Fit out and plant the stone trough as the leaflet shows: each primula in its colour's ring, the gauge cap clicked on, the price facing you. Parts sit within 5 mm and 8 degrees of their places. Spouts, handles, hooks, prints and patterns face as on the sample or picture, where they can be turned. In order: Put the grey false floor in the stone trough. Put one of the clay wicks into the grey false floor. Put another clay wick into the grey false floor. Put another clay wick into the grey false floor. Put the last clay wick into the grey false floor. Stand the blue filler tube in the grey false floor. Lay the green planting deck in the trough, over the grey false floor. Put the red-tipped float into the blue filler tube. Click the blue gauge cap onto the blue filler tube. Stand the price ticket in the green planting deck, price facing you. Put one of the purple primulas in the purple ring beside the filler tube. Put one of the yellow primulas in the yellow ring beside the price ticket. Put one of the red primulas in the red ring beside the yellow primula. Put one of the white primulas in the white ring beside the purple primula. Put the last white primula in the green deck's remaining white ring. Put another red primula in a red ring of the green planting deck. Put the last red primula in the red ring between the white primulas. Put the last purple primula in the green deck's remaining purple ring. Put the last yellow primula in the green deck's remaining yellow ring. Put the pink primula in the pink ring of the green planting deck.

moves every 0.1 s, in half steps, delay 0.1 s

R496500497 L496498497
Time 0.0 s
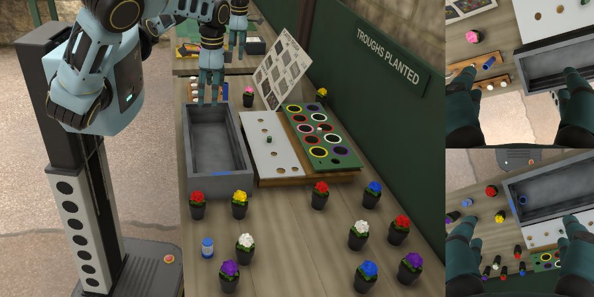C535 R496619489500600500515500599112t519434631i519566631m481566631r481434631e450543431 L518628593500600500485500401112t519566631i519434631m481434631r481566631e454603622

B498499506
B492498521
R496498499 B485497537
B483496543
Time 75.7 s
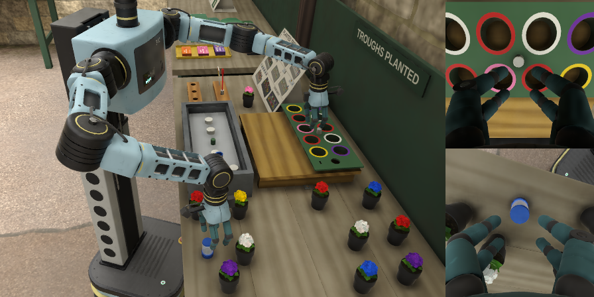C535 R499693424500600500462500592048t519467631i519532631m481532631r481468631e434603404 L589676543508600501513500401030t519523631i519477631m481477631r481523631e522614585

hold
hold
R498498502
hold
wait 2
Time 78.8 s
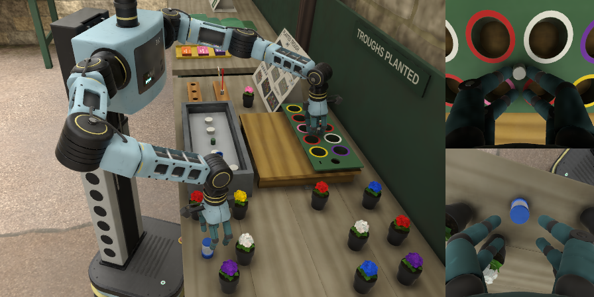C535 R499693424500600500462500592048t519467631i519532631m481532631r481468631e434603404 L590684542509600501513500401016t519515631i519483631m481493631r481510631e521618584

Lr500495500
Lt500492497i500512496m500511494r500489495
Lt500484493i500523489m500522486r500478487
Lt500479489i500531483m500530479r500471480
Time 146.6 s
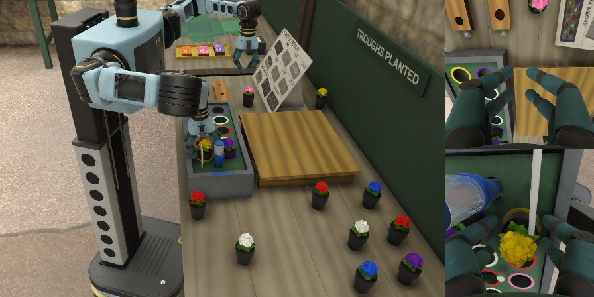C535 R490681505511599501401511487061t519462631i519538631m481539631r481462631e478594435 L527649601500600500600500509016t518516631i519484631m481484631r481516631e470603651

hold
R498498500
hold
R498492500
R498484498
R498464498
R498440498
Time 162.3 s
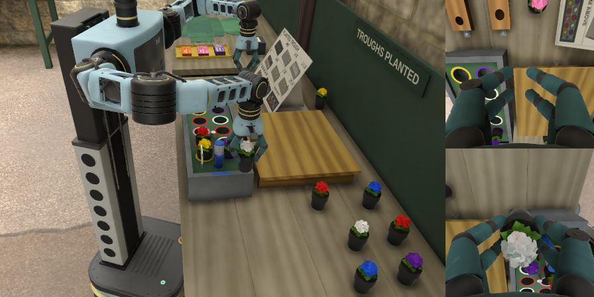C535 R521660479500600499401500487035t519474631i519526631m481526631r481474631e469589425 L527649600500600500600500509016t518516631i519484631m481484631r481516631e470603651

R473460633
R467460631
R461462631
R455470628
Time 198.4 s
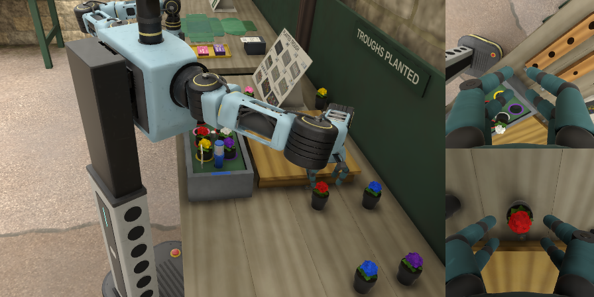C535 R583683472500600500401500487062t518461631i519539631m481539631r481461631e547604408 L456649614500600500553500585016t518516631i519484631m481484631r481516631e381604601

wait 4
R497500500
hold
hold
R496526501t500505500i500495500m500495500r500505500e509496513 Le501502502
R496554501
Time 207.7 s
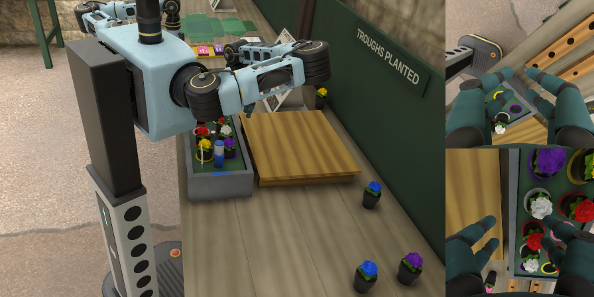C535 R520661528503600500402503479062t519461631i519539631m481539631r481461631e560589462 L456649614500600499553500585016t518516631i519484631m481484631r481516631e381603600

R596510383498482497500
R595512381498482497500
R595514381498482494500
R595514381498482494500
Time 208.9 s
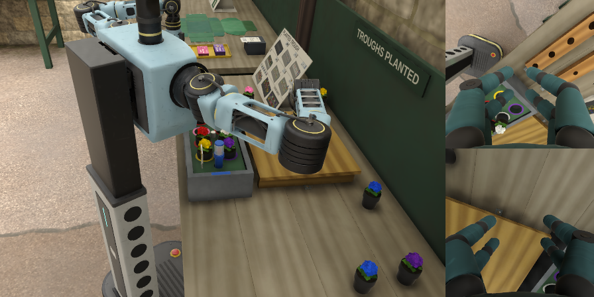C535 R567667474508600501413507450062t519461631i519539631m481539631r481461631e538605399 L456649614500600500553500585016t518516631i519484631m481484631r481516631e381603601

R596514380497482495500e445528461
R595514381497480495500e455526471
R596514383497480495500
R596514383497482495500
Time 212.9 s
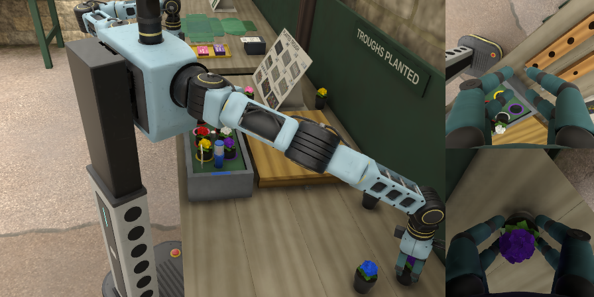C535 R627698403516599501440510421038t519473631i519527632m481528631r481473631e549610412 L456649614500600500553500585016t518516631i519484631m481484631r481516631e381603601

R497482500t500501500i500496499m500497499r500503499
R496464505500498500500t500505499i500492498m500491498r500507498
R486444525500490500500t500510498i500487496m500486497r500512496
R469432554498482501500t500507498i500490497m500490498r500510497
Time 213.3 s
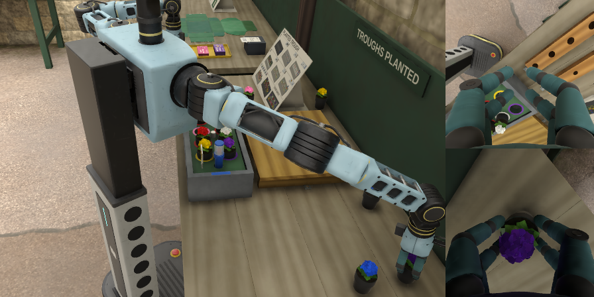C535 R626693404516599501441510420035t519474631i519526631m481527631r481474631e547608409 L456649614500600500553500585016t518516631i519484631m481484631r481516631e381603601

R453434582497472502500i500490497r500510497
R442440605495464503500t500507498i500488497m500489497r500511497
R437450618495458503500t500508498i500487496m500487497r500513497
R433458623496456505500i500486496
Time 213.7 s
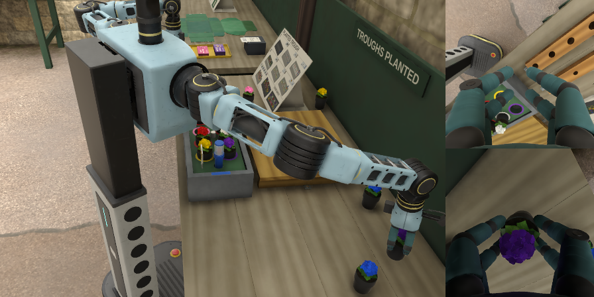C535 R618684419514599501456507411035t519475630i519526631m481527631r481474631e540606401 L456649614500600500553500585016t518516631i519484631m481484631r481516631e381603601

R431464625496456505500
R431468627499456506500
R429470629499454506500
R428470630499454506500
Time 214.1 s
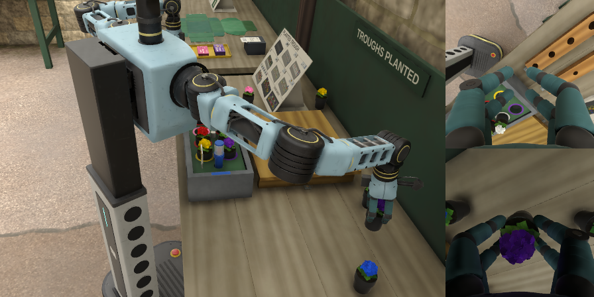C535 R608679440512599502478505403035t519475630i519526631m481527631r481474631e538605399 L456649614500600500553500585016t518516631i519484631m481484631r481516631e381603601

R428470630499454506500
R427472628499454506500
R427474628499454506500
R425474626499454506500
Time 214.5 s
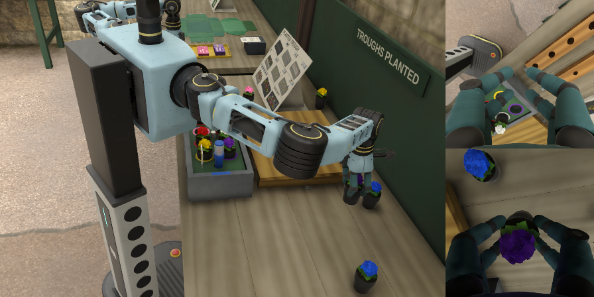C535 R597674460509600503503503400035t519475630i519526631m481527631r481474631e542604402 L456649614500600500553500585016t518516631i519484631m481484631r481516631e381603601

R423472626499454506500e544482548 Le500502500
R421472624499454506500e545480556
R420472623501456504500e544474562 Le501498502
R421472620501456504500
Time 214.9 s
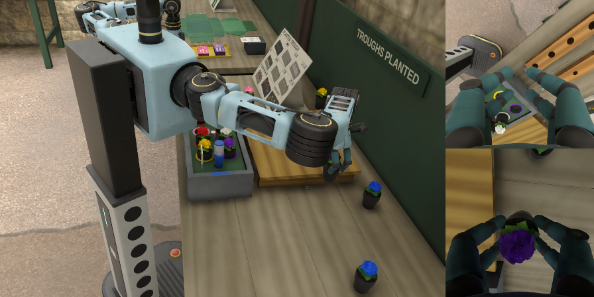C535 R585670481506600504528502404035t519475630i519526631m481527631r481474631e549602410 L456649614500600500553500585016t518516631i519484631m481484631r481516631e381604601

R418472619501454504500
R417472618501454504500
R414472617502454506500
R411472617503454505500e536474592
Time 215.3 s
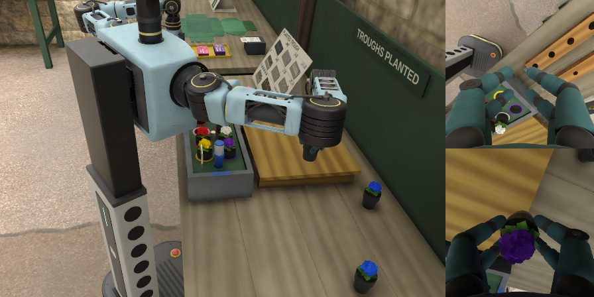C535 R572665500503600505551503414035t519475630i519526631m481527631r481474631e556598423 L456649614500600500553500585016t518516631i519484631m481484631r481516631e381603601

R409472614503454505500
R408472612502454503500
R407470610502456503500
R405472609504456502500
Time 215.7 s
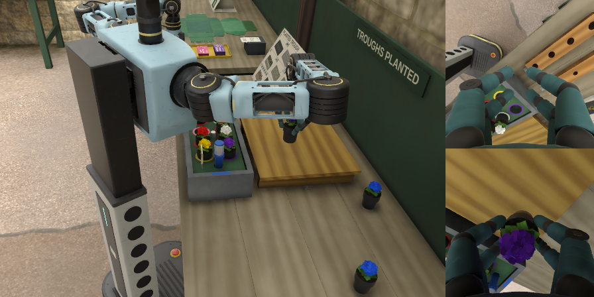C535 R558661519500600506571505430035t519475630i519526631m481527631r481474631e561594439 L456649614500600500553500585016t518516631i519484631m481484631r481516631e381604601

R404472610505456504500
R403472608505454504500e497482617
R401472607505454504500
R400472605505454504500
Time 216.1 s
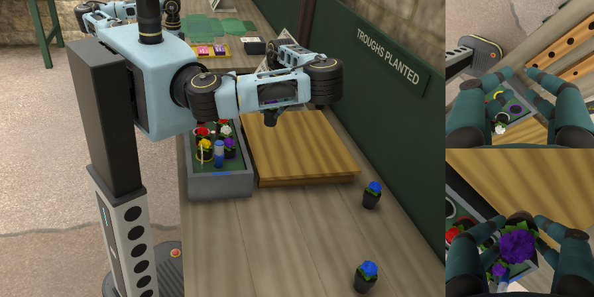C535 R545657534497600507584506447035t519475630i519526631m481527631r481474631e561592453 L456649614500600500553500585016t518516631i519484631m481484631r481516631e381604601

R400472605505456504500
R400472605507456503500
R399474606507456503500
R399478606507454503500
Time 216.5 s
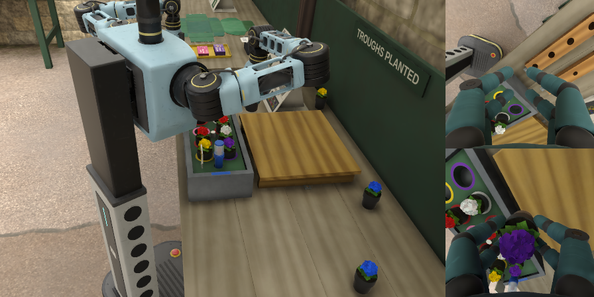C535 R527652554494599508596508472035t519475630i519526631m481527631r481474631e556590477 L456649614500600500553500585016t518516631i519484631m481484631r481516631e381603600

R399488606510454503500
R399502603510456503500
R403526598510458503500
R412552590508462501500
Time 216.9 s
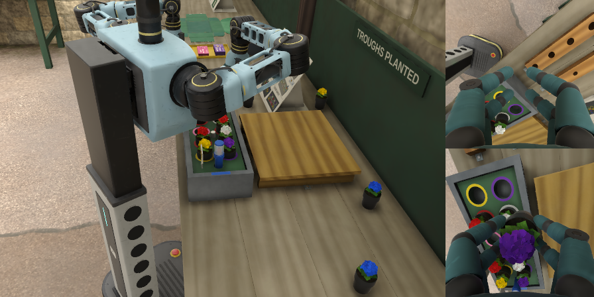C535 R511652571490599509599510497035t519475630i519526631m481527631r481474631e546593495 L456649614500600500553500585016t518516631i519484631m481484631r481516631e381603601

R429578573506468501500
R449596553506478501500
R470590531506486501500
R486572515
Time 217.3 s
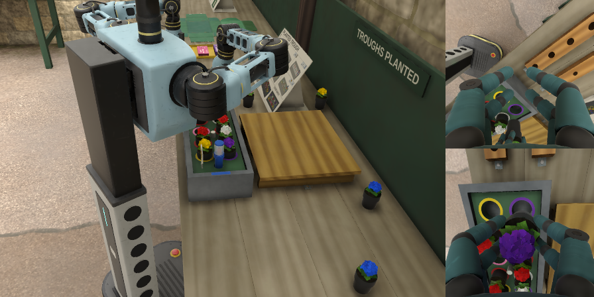C535 R501665581488599509599510512035t519475630i519526631m481527631r481474631e537601505 L456649614500600500553500585016t518516631i519484631m481484631r481516631e381603601

R495544503
hold
hold
hold
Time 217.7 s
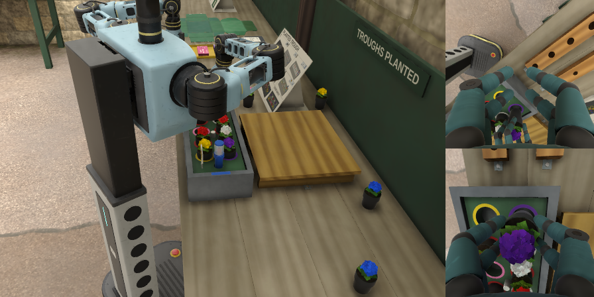C535 R501671582488599511599510513035t519475630i519526631m481527631r481474631e536604506 L456649614500600500553500585016t518516631i519484631m481484631r481516631e381603601

Ri501487496m501486496r501513496
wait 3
R499498496
R501498494
hold
hold
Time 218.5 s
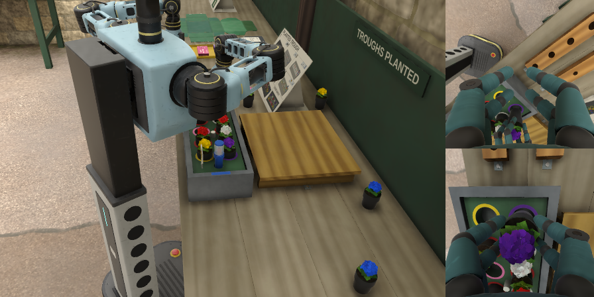C535 R501671582488599511599510513034t519475630i519526631m481526631r481474631e536604505 L456649614500600500553500585016t518516631i519484631m481484631r481516631e381603601

hold
R500508497499500498500
R499518498497500495500
R499536498
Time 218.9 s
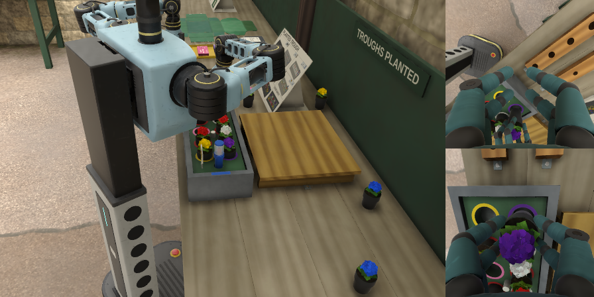C535 R501672582489599510599510513034t519475630i519526631m481526631r481474631e536604506 L456649614500600500553500585016t518516631i519484631m481484631r481516631e381603601

R499548498
R499550496
R499544496500500500500
R499530496
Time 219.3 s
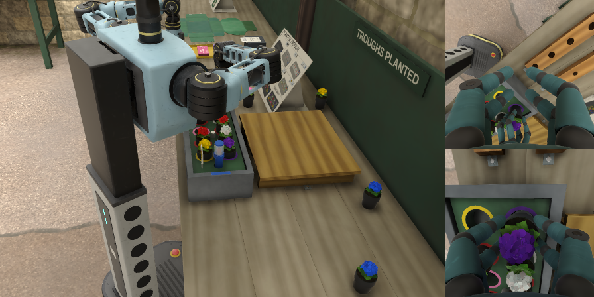C535 R501680582490599509599509513034t519475630i519526631m481526631r481474631e534608507 L456649614500600500553500585016t518516631i519484631m481484631r481516631e381603601

hold
hold
hold
hold
Rt500504500i501493499m501493499r501507499
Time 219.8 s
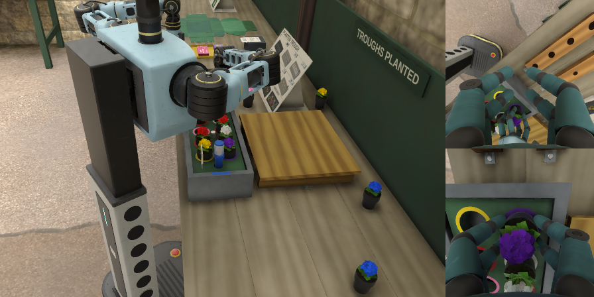C535 R501682582490599509599509513037t519473631i519527632m481527631r481473631e534609507 L456649614500600500553500585016t518516631i519484631m481484631r481516631e381603601

Rt500499500i500500501m500499500r500499500
Rt500498500i500502500m500502500r500498500
Rt500496500i500504500m500504500r500496500
Rt500490500i500511499m500510500r500490500
Rt500487500i500513499m500514500r500488500
R500498497t500491500i500509500m500509500r500491500
Ri500504500m500504500r500496500
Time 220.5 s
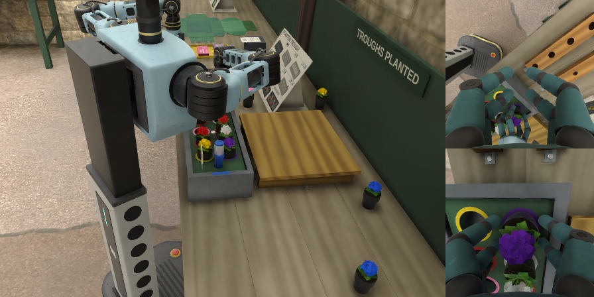C535 R501682582490599509599509513054t519464631i519535631m481536631r481465631e534609507 L456649614500600499553500585016t518516631i519484631m481484631r481516631e381603601

Rt499500500
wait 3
R500492497
R500482497
R499464496e501474502
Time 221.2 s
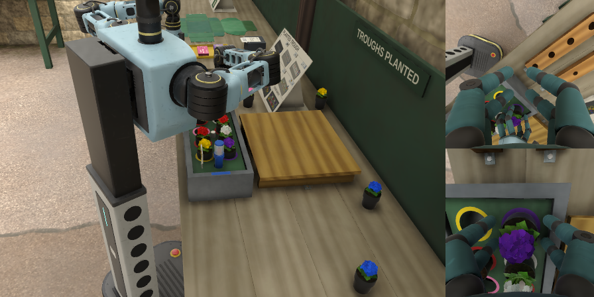C535 R501681582490599509599509513062t518461631i519539631m481539631r481461631e534609507 L456649614500600500553500585016t518516631i519484631m481484631r481516631e381603601

R498442497e505464497
R501418492
R509402481
R523404459
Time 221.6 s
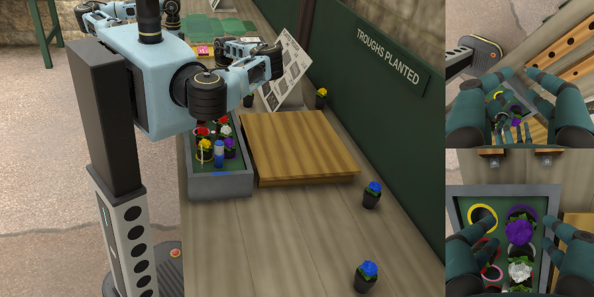C535 R501670581490599509599509513062t518461631i519539631m481539631r481461631e536602506 L456649614500600499553500585016t518516631i519484631m481484631r481516631e381604601

R542422428497500500500
R558440402496500498500
R567456387495500496500
R569466380495500496500
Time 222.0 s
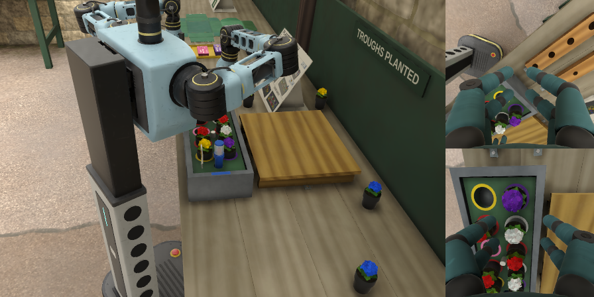C535 R509658568491599509599508513062t518461631i519539631m481539631r481461631e547595494 L456649614500600499553500585016t518516631i519484631m481484631r481516631e381604601

R570472377495500496500
R571476376495500496500
R571478376495500496500
R573480375495500496500e538484380
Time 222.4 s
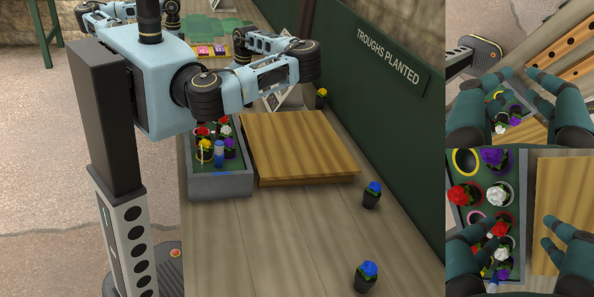C535 R521654549493600507599506513062t518461631i519539631m481539631r481461631e557591476 L456649614500600499553500585016t518516631i519484631m481484631r481516631e381604600

R573480375495500496500
R573480375493500497500
R571480376493500497500
R571480376493500497500
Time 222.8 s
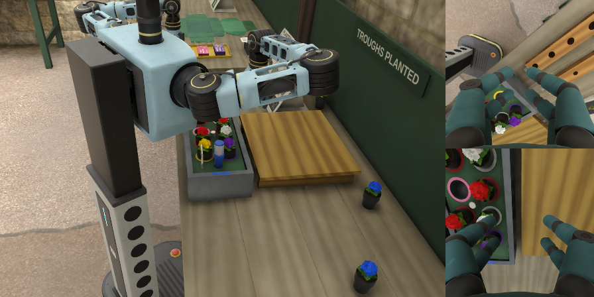C535 R533651530495600505599504513062t518461631i519539631m481539631r481461631e561590455 L456649614500600499553500585016t518516631i519484631m481484631r481516631e381604600

R571482376495500496500
R571482376495500496500
R573482375495500496500e470510372
R573484375494500495500
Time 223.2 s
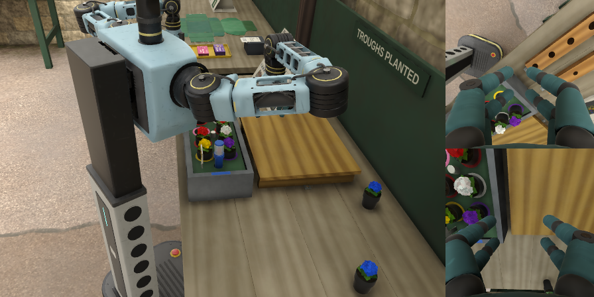C535 R545648510497600504599503513062t518461631i519539631m481539631r481461631e559592433 L456649614500600499553500585016t518516631i519484631m481484631r481516631e381604600

R573486375
R569492380495500496500
R567500384495500496500
R555510402
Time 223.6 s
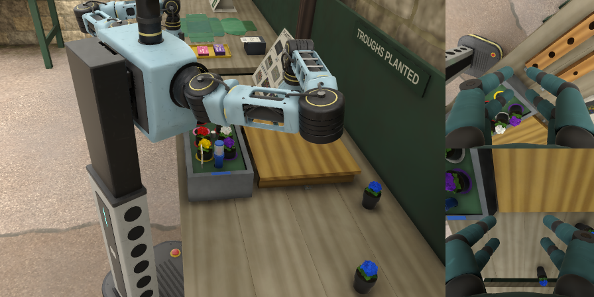C535 R555646494499600503599501513062t518461631i519539631m481539631r481461631e553595418 L456649614500600499553500585016t518516631i519484631m481484631r481516631e381604600

R541520427495500496500
R525522455
hold
R503508490497500500500
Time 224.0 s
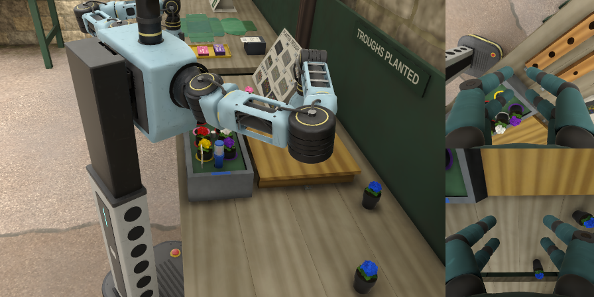C535 R562649482500600501599500513062t518461631i519539631m481539631r481461631e546600407 L456649614500600500553500585016t518516631i519484631m481484631r481516631e381604601

hold
hold
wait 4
R498500501
hold
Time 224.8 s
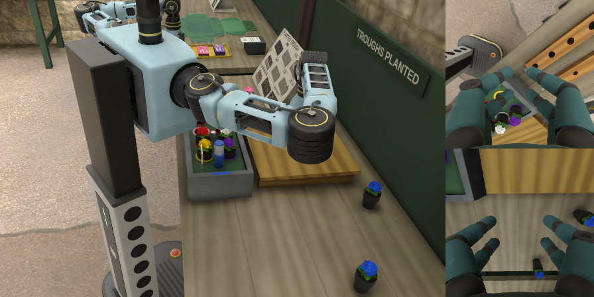C535 R562649482500600500599500513062t518461631i519539631m481539631r481461631e546600407 L456649614500600500553500585016t518516631i519484631m481484631r481516631e381604601

hold
hold
hold
R499496498 L499494498e500494500
R499482498e500482500 L499482498e500478500
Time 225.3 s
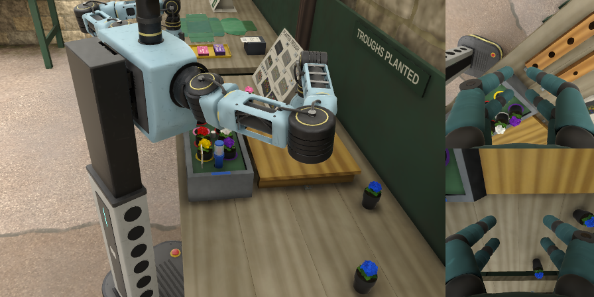C535 R562649482500600500599500513062t518461631i519539631m481539631r481461631e546599407 L456649614500600500553500585016t518516631i519484631m481484631r481516631e381603601

R499464498e500464500 L499464498e500462500
R498446497e500450500 L499448498e500448500
R498434497e500440500 L499434498e501442502
R498430497e500436500 L499430498e501438502
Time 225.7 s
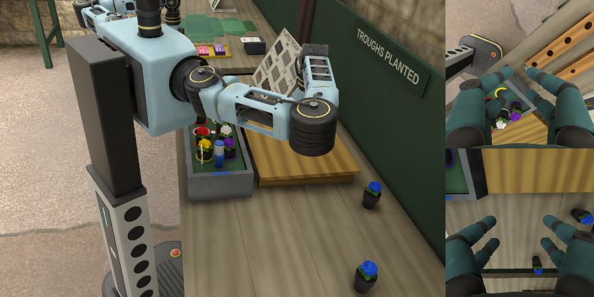C535 R562642482500600500599500513062t518461631i519539631m481539631r481461631e546593407 L456642614500600500553500585016t518516631i519484631m481484631r481516631e381596601

R499430498e501436502 L499430498e501438502
R499438498e501438502 L499438498e500438500
R499452498e500442500 L499452498e499440498
R499472498 L499470498
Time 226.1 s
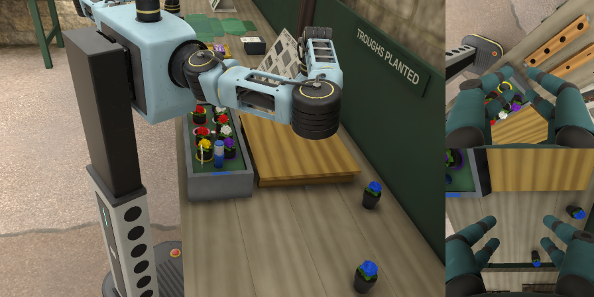C535 R562632482500600500599500513062t518461631i519539631m481539631r481461631e546585407 L456632614500600500553500585016t518516631i519484631m481484631r481516631e381589601

hold
hold
hold
hold
hold
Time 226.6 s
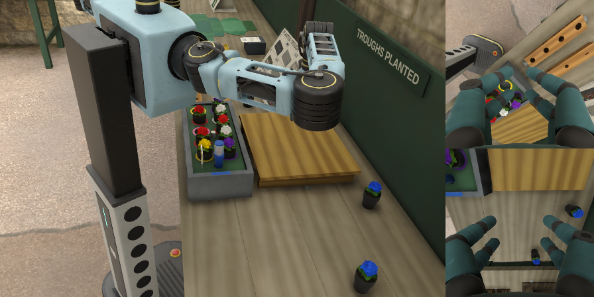C535 R562630482500600500599500513062t518461631i519539631m481539631r481461631e546580407 L456630614500600500553500585016t518516631i519484631m481484631r481516631e381584601

B500503496
B501508488
B501513479
B502519471
